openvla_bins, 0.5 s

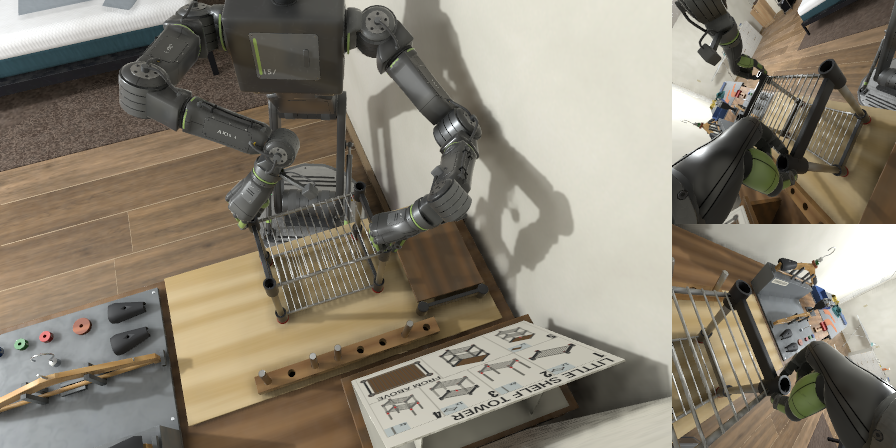R -198 -11 1079, -16 32 93, -65 67 -34, 13, tips 15 27 124, 15 65 126, 6 45 63, -10 43 56, -22 42 51. L 111 50 1042, -2 63 78, 98 15 -10, 13, tips 15 -26 125, 15 -64 125, 6 -45 63, -10 -43 56, -22 -42 51. Base. Camera 1208, -1 -47 -88

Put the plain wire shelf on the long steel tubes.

128 129 128 128 128 128 78 127 104 131 126 155 132 128 127 131 128 127 131 128 126 131 128 128 128 128 127 126 77 126 154 131 126 103 131 128 130 130 128 130 131 128 130 130 128 128 128
